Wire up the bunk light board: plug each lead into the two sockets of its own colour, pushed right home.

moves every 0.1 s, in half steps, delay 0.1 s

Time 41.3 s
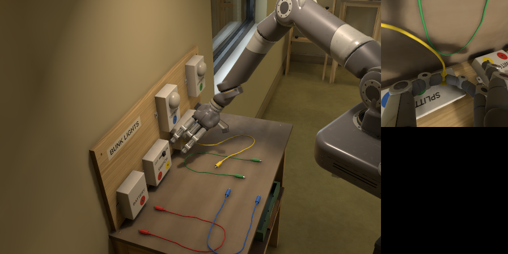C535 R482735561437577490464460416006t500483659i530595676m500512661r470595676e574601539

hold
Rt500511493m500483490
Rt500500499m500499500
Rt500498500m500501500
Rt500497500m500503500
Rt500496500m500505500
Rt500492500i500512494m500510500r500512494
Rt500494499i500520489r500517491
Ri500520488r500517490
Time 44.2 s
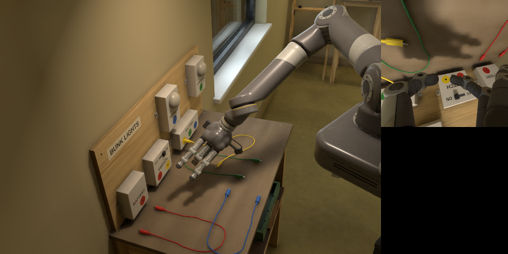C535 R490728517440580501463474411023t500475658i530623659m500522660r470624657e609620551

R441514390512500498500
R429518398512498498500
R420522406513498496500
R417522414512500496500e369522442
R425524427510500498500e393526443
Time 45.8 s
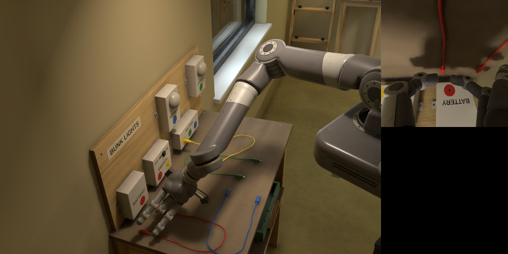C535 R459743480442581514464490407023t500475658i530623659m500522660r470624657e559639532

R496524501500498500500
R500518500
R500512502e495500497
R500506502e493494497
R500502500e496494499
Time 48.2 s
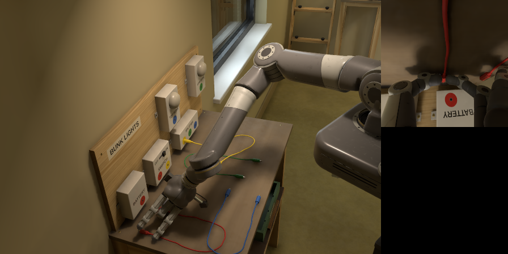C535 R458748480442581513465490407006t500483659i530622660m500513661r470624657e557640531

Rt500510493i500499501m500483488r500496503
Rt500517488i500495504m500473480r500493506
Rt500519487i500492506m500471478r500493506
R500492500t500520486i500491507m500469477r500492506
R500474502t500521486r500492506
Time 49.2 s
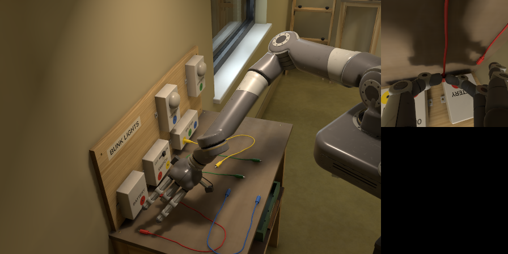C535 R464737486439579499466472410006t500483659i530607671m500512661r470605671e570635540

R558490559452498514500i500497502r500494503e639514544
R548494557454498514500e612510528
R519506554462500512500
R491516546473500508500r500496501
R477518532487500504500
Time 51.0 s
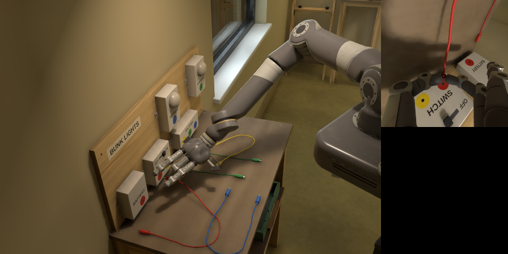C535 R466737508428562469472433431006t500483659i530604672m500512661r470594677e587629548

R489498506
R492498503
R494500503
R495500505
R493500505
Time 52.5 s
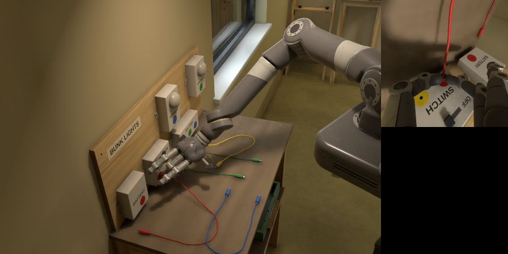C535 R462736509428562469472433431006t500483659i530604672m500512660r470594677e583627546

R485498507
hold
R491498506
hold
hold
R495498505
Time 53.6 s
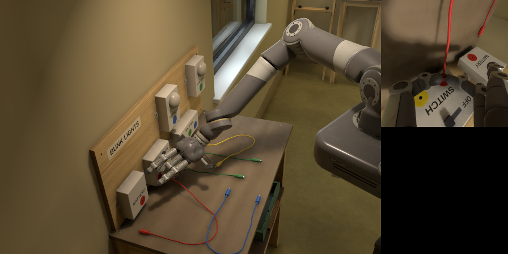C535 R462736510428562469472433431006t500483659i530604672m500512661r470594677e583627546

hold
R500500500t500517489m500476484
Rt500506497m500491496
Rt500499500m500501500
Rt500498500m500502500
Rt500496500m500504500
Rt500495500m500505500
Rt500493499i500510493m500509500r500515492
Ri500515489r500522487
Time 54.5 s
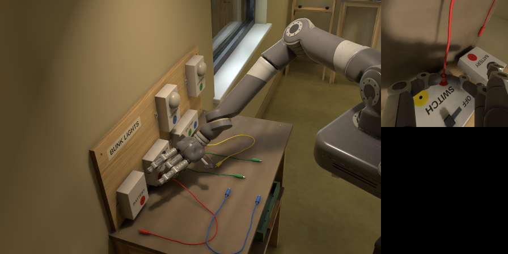C535 R462736510428562469472433431012t500480660i530604672m500515661r470594677e583627546

Rt500497499i500514489r500522486
Ri500511491m500502499r500516489
Ri500507494r500510492
hold
Rt500501500i500502498r500503497
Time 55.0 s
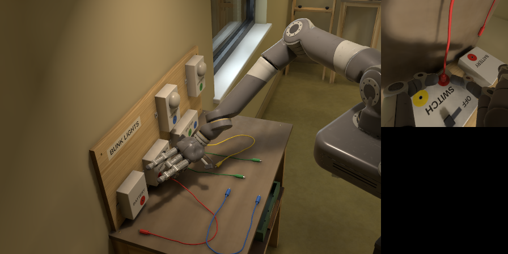C535 R462736510428562469472433431024t500475658i530622659m500522660r470621660e583627546

hold
Ri500501499
R502498500
R504496499
R516482499502500500500
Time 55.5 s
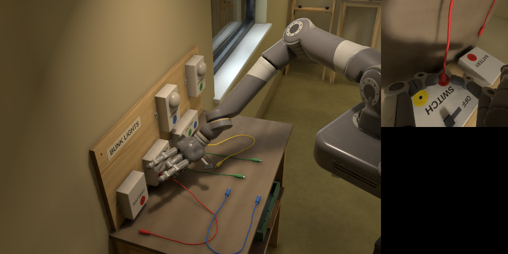C535 R462736510428562469472433431023t500476658i530624657m500522660r470624657e584627546

R527468492506500497500
R524464464511500494500
R513470431517498493500e532524509
R504474414523498492500e502530500
R496474403527498492500e472518492
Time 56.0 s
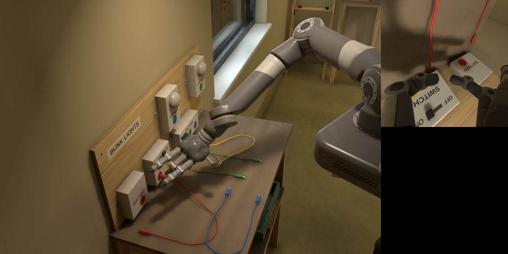C535 R467728497431569477470444423023t500476658i530624657m500522660r470624657e591629549

R492478392529498491500e432502479
R482492391531500491500e397494462
R469508396531500491500e371490442
R460522403529498491500e364486427
R455532412529498491500
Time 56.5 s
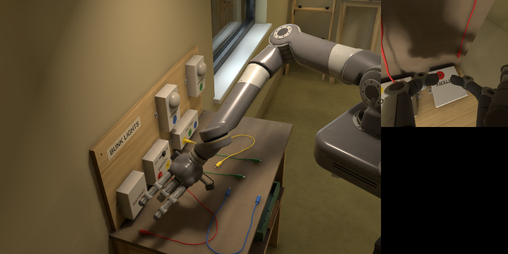C535 R461728469438578497468471410023t500476658i530624657m500522660r470624657e563628536

R451536421527498493500
R452540433523498494500
R463544449517500495500
R478540475510500496500e464526455
R489530494
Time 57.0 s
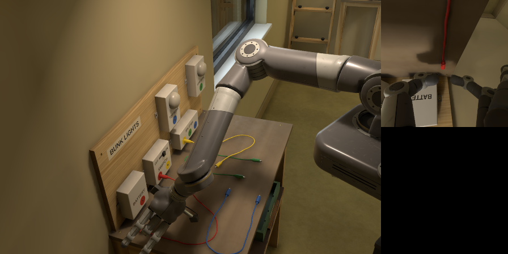C535 R450739454442581512467490406023t500476658i530624657m500522660r470624657e539631514

R496514503
hold
hold
hold
hold
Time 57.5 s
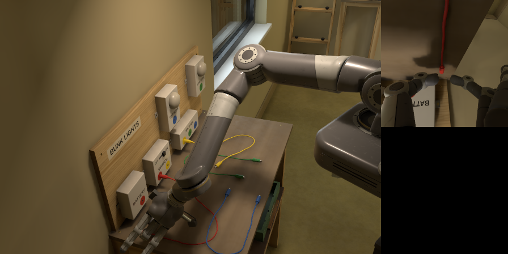C535 R449741454442581511468490406023t500476658i530624657m500522660r470624657e539633514

R494512503500498502500
R491524506
R493528505
R497526505
R498520502
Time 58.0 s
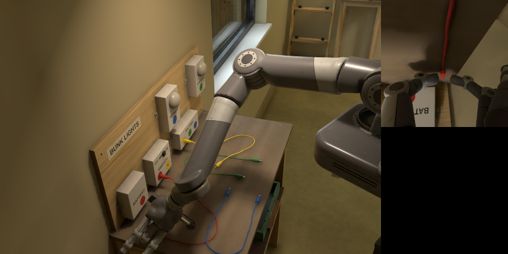C535 R447746455442580511468490406023t500476658i530624657m500522660r470624657e539637513

R500512500
R500506500
hold
hold
Rt500499500
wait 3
R502500500500500502500
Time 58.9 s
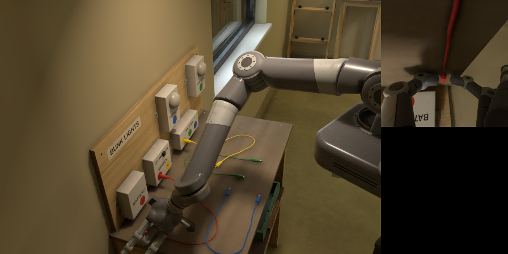C535 R447748455441580511469490406023t500476657i530624657m500522660r470624657e538638512

hold
R500498502500500500500t500499501
hold
R500500500
Rt500504500m500496500
Rt500505500m500495500
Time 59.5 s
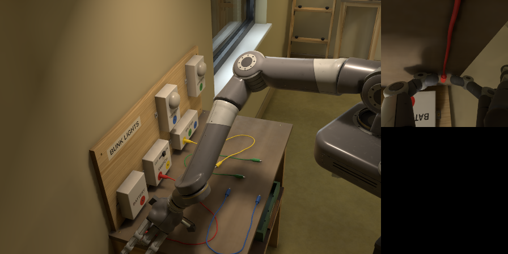C535 R447748455441580511469490406023t500476658i530624657m500522660r470624657e538638512

R500500500t500505500
Rt500504500m500495500
Rt500503500m500495500
Rt500503500m500495500
Rt500504499m500495500
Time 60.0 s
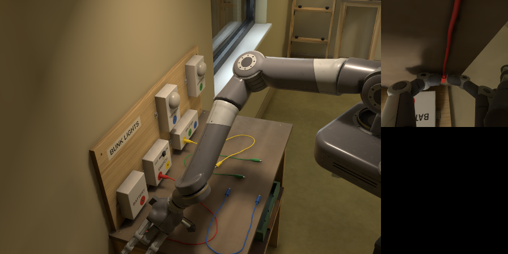C535 R447748455441580511469490406009t500482658i530624657m500514660r470624657e538638512

Rt500504499m500495500
Rt500500499m500499500
Rt500502498i500498502m500495497r500498502
R500498500t500504498i500496504m500493496r500496504
R500482500i500495505m500494497r500495504
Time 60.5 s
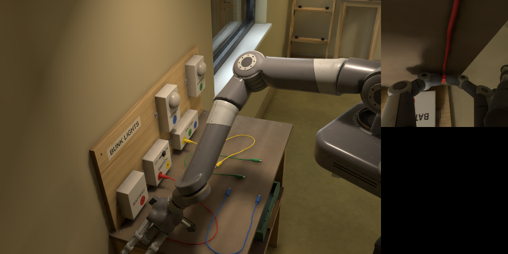C535 R447748455441580511469490406007t500482658i530623658m500512660r470623659e538638512

R505462503i500494504r500495504e506476513
R521448517502502498500t500505497i500498502m500493496r500496503e517460528
R540448534501504496500i500498501m500492496r500497503
R559460551501506494500t500506497i500497502m500491495r500496503
R567478562501506492500i500499501m500490495
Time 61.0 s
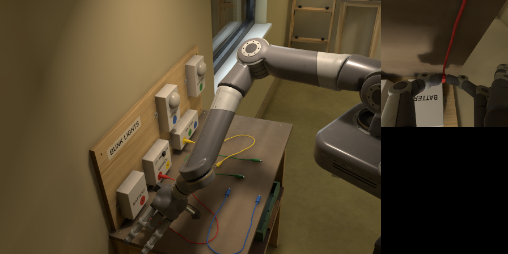C535 R456736462443581513466492406006t500483658i530615665m500512660r470617664e544627520

R543498562501506492500t500507496m500489494r500499500
R511514555i500505496r500498501e527502526
R487520534499504496500t500508496m500488493
R479516518500502498500
R485506507t500509495i500498501m500486492r500498502
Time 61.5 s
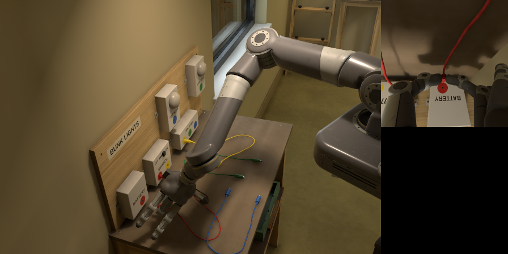C535 R459738474447584515462493408006t500483658i530617663m500512660r470613666e549626526

Ri500497502r500497502
Rt500510494i500496503m500485491
Ri500495504m500484490r500497501
hold
Rt500511494i500497502m500483490r500499501
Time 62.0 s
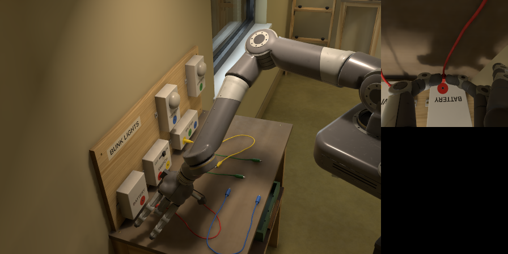C535 R458739474447584515463493408006t500483658i530612668m500512660r470609668e549626525

Rt500511493i500500499m500482489r500499501
Rt500512493i500500499r500498502
Ri500497501m500481488
Rt500513492i500495503m500480487r500498501
hold
R498500500i500497502m500479486r500498501
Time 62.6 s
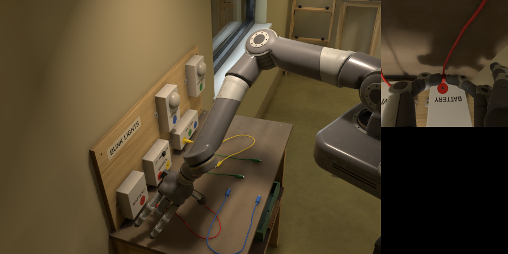C535 R458739474447584515463493408006t500483659i530608669m500512660r470607670e549626525

R485492507t500514491i500498502m500478486r500498501
R471486511500502500500
R468488513t500515491i500497501m500477485r500498501
R474494512t500515490i500498501m500476484r500498502
R481498509t500516490i500498501r500497502
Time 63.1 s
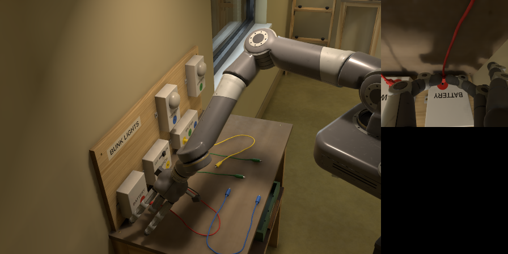C535 R452737477448584516462493408006t500483659i530603672m500512660r470604671e548625524

R489500506498500500500i500498501m500475483
R494500503
R494498503t500517489i500498501m500474482r500498501
R494498503
R492498503t500518488i500498501m500473481r500497501
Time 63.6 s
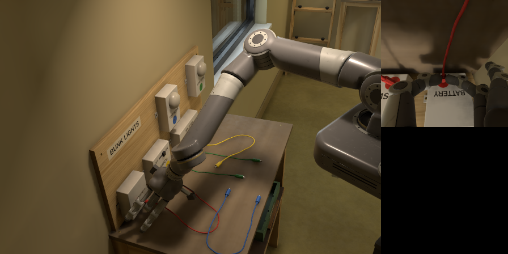C535 R450736478448584515462493408006t500483659i530601673m500512660r470601673e547625524

R492498503i500497501m500472480
R490500504
R490500504t500519487i500498501m500471479r500498501
R490500504
Rt500520486i500498501m500470477r500498501
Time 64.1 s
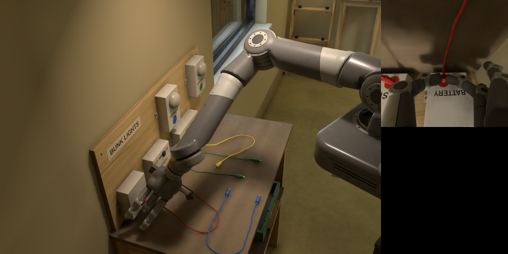C535 R449736478448584515461493408006t500483659i530597675m500512660r470597675e547625523

hold
hold
R488498504i500498501r500498501
R487498506
R485500507e498506498
Re498508498
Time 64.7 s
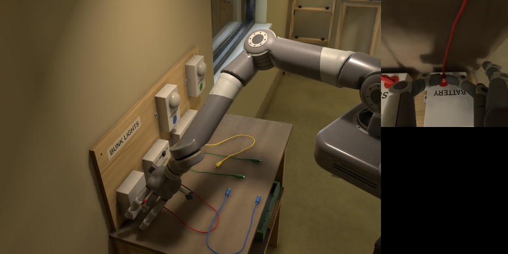C535 R449736478448584515461493408006t500483659i530595676m500512660r470595676e547625523

R488498504
R490498504
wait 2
R494498503
R498498500
R500498500
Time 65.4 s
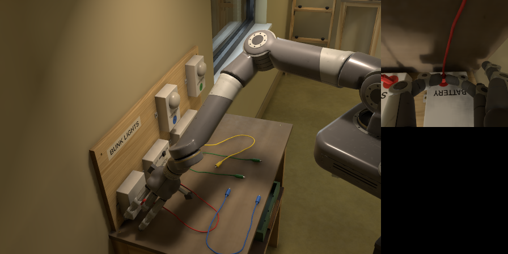C535 R448736478448584515461493408006t500483659i530595676m500512660r470595676e547626523

R502498500
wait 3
Rt500511494m500483490
Rt500501500m500499500
Rt500498500m500501500
Rt500497500m500503500
Rt500495500m500504500
Rt500492500i500511494m500510500r500511494
Rt500495499i500517491r500517491
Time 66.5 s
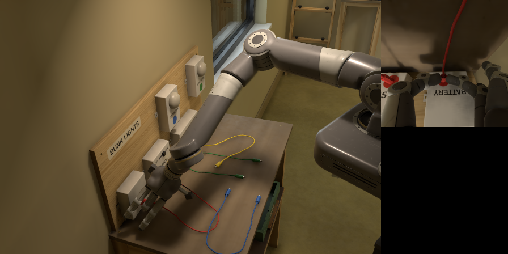C535 R449736478448584515462493408013t500479659i530595676m500515661r470595676e547625524

Ri500517490r500517490
Ri500515490r500516490
Ri500513491r500513490
Ri500510493r500510492
Ri500506495m500500499
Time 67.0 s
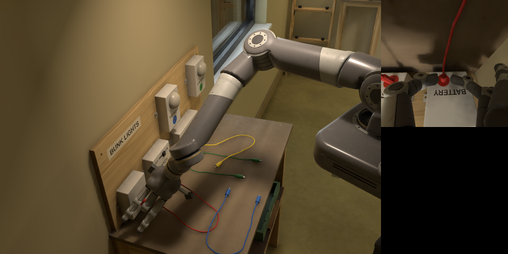C535 R449736478448584515462493408024t500475658i530620661m500523661r470620661e547626524

Rr500503497
Ri500502498r500504496
R508490501i500504496r500504496
R522472500500498500500r500503497
R542468519500486500500r500503497e543466538
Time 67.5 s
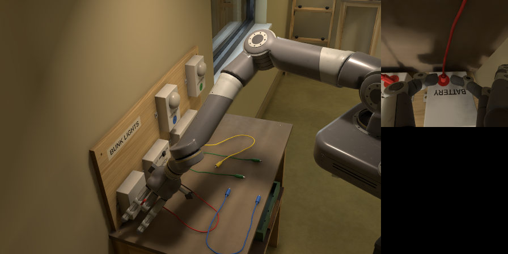C535 R449736478448584515462493408024t500475658i530622660m500522660r470620661e548625524

R565482552500468500500e582468566
R580496578500456502500r500503497e610472579
R585504587498452502500r500503497e619464572
R583506584498452502500r500503497e603454550
R573508573498456500500r500503497e576448528
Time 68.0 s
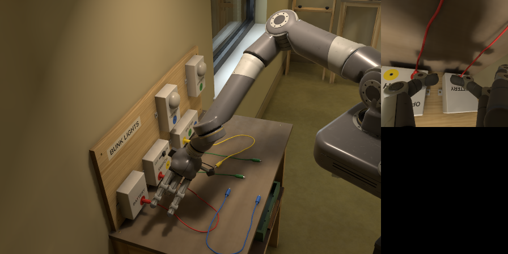C535 R469732495444583496496493400024t500475658i530622659m500522660r470618663e575613542

R566508566498462500500
R559508563498466500500
R554506558498468500500
R548502555498468500500r500506495
R552504560498466500500
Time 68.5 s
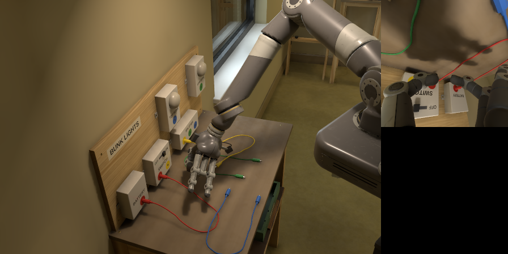C535 R486733511448582476530491405024t500475658i530622659m500522660r470615665e575593537

R563504573500462502500
R574506579500456500500r500505496
R578506582498454500500r500505496
R576510579498454498500r500505496
R566516570498460498500r500504496e508542521
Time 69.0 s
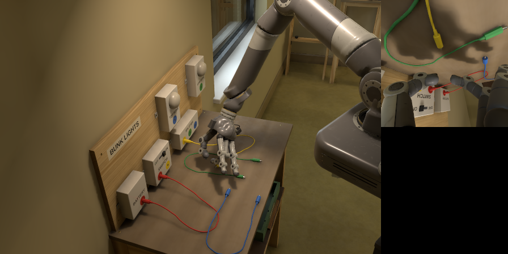C535 R505734531460581457564491424024t500475658i530622659m500522660r470621660e572593535

R549522551498468500500
R526530524500482500500
R505530503
R497518494
hold
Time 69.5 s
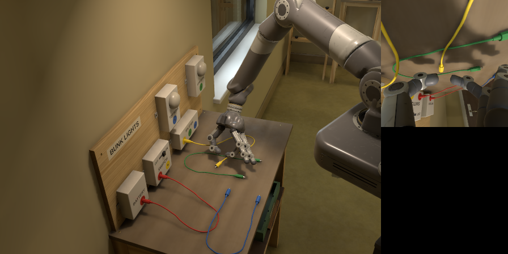C535 R514740540470580449578490438024t500475658i530622659m500522660r470624657e573601538

R500500500500500500500
hold
hold
hold
R494510499
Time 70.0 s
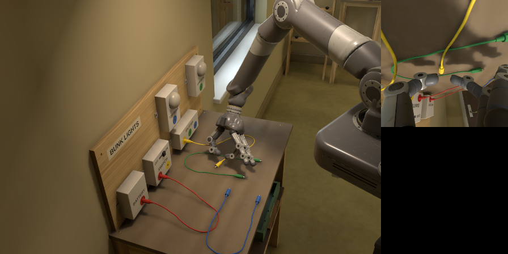C535 R514741539470581449578490438024t500475658i530622659m500522660r470624657e572601538

R489522496
R491528495
R496526499
R498518500
R500512500
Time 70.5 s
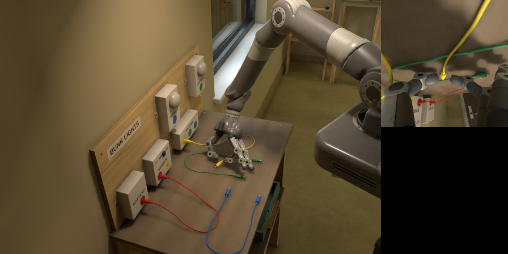C535 R512747539470580449578490438024t500475658i530622659m500522660r470624657e570607539

R500508500
Ri500502498
Ri500502498
Ri500503497
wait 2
Rt500505500m500495500
hold
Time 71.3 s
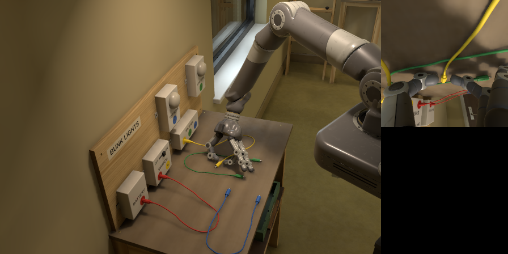C535 R512748539470581449578490438024t500476658i530622659m500522660r470624657e570608539

Ri500502498
Rt500503500m500495500
Rt500503500m500495500
Rt500503500m500495500
Rt500504500m500495500
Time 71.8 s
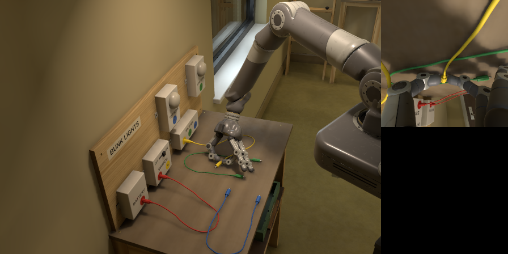C535 R512748539470581449578490438009t500482658i530622659m500514660r470624657e570608539

Rt500504500m500495500
Rt500502499m500496498r500499501
Rt500502498i500500499m500495497r500497503
R500490498t500504498i500499501m500492496r500495505
R498470500t500505498i500499501r500493505
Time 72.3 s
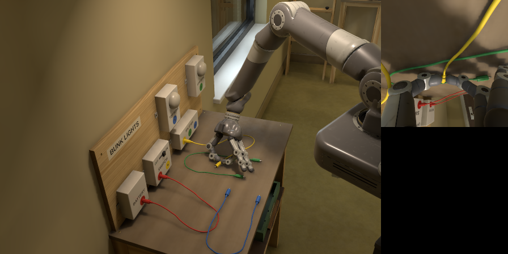C535 R512747539470581449578490438007t500483658i530620661m500512660r470622659e570607538

R491454493500510500500t500505497i500499500m500492496r500496503
R481448483502526500500t500506497i500498501m500491495r500496503
R469458471502542500500t500507496i500496503m500490494r500493505e523438492
R461476462502554500500i500492506m500489494r500492506
R459490462502558500500m500488494r500493504
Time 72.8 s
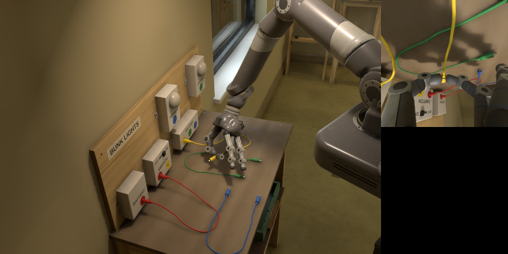C535 R505737533457581461556491418006t500483658i530615664m500512660r470612667e574593536

R464494467502552500500t500508495m500488493r500496502
R469494471502548500500i500497502m500487492
R475496474502540498500t500509495m500486492r500501500
R482500477500530498500
R483498483500524500500t500510494i500498501m500485491r500499501
